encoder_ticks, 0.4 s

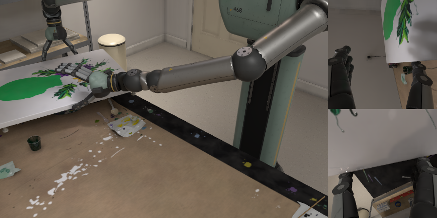R joints 87 52 -146 15 -61 64 96, 491 -732 837, 9 15 -99, 90 -43 2, 126, tips 0 -76 145, 23 74 147, 0 74 147, -23 74 147. L joints 66 -10 -99 53 10 -11 72, 678 -349 911, 58 -79 -19, -5 19 -98, 126, tips 0 76 145, 23 -74 147, 0 -74 147, -23 -74 147. Torso joints 683. Camera 1154 538 1464, -61 -57 -56, -69 73 0
3037,2636,390,2213,1351,2777,3136,126,0,-76,145,23,74,147,0,74,147,-23,74,147,2804,1929,920,2648,2163,1920,2865,126,0,76,145,23,-74,147,0,-74,147,-23,-74,147,683

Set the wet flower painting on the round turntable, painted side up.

3044,2632,382,2215,1352,2790,3123,126,0,-76,144,23,72,148,0,74,147,-23,74,147,2797,1920,930,2643,2174,1933,2873,114,0,63,149,23,-74,147,0,-74,147,-23,-74,147,649
